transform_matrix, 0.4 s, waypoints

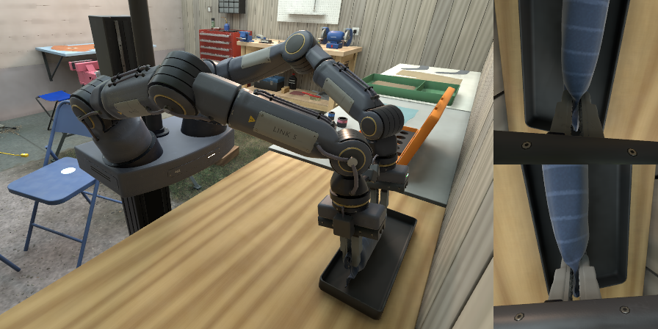R 702 -72 859, 21 1 -98, 98 2 21, 7. L 697 119 858, 20 0 -98, -98 -3 -20, 7. Base. Camera 801 -538 1293, -55 69 -47, 78 63 2
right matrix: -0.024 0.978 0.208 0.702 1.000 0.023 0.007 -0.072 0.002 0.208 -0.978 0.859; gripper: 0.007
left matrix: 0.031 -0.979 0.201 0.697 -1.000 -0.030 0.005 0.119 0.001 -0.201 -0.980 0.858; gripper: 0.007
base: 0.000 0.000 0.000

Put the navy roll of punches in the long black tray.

right matrix: -0.024 0.977 0.214 0.726 1.000 0.024 0.007 -0.072 0.002 0.214 -0.977 0.835; gripper: 0.005
left matrix: 0.031 -0.978 0.206 0.721 -1.000 -0.031 0.006 0.121 0.000 -0.206 -0.979 0.834; gripper: 0.006
